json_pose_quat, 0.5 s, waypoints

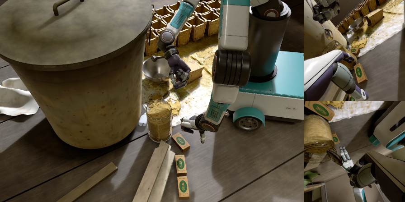R 331 241 280, -5 100 -4, -75 -7 -66, 0, tips 15 41 121, 23 53 121, 6 55 122, -8 29 64, -17 31 56. L 239 346 118, 0 0 -100, -76 64 0, 93, tips 15 10 122, 24 -103 119, 7 -105 122, -9 -31 78, -18 -32 70. Camera 186 1193 1204, 18 -67 -72, -98 -21 -4
{"right": {"position": [0.331, 0.241, 0.280], "rotation": [0.622, -0.667, 0.279, 0.300], "gripper": 0.000, "thumb": [0.015, 0.041, 0.121], "index": [0.023, 0.053, 0.121], "middle": [0.006, 0.055, 0.122], "ring": [-0.008, 0.029, 0.064], "little": [-0.017, 0.031, 0.056]}, "left": {"position": [0.239, 0.346, 0.118], "rotation": [0.001, -0.421, 0.907, -0.001], "gripper": 0.093, "thumb": [0.015, 0.010, 0.122], "index": [0.024, -0.103, 0.119], "middle": [0.007, -0.105, 0.122], "ring": [-0.009, -0.031, 0.078], "little": [-0.018, -0.032, 0.070]}}

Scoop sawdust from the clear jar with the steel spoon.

{"right": {"position": [0.315, 0.172, 0.235], "rotation": [0.587, -0.764, 0.190, 0.188], "thumb": [0.016, 0.051, 0.118], "index": [0.023, 0.049, 0.119], "middle": [0.006, 0.051, 0.120], "ring": [-0.008, 0.029, 0.063], "little": [-0.017, 0.031, 0.057]}, "left": {"position": [0.242, 0.346, 0.118], "rotation": [0.001, -0.420, 0.907, -0.001], "index": [0.024, -0.104, 0.119], "middle": [0.007, -0.105, 0.123], "ring": [-0.009, -0.031, 0.077]}}
